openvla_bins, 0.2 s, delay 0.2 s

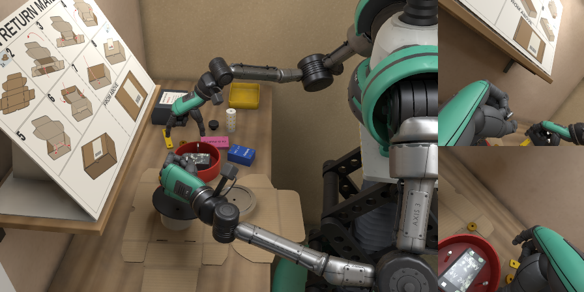R -101 -38 1236, -2 78 62, -100 4 -8, 61, tips 15 -5 125, 15 98 125, 6 43 74, -10 41 66, -21 39 60. L -87 21 957, -1 -48 88, 97 22 13, 0, tips 9 -38 125, 20 -38 72, 6 -37 71, -9 -37 59, -22 -38 55. Base. Camera 839, 0 -78 -62

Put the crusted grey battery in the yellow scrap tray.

136 144 126 128 136 133 161 128 128 128 128 128 128 128 128 128 128 128 128 128 128 128 128 128 128 128 128 128 0 128 128 128 128 128 128 128 128 128 128 128 128 128 128 128 128 128 128
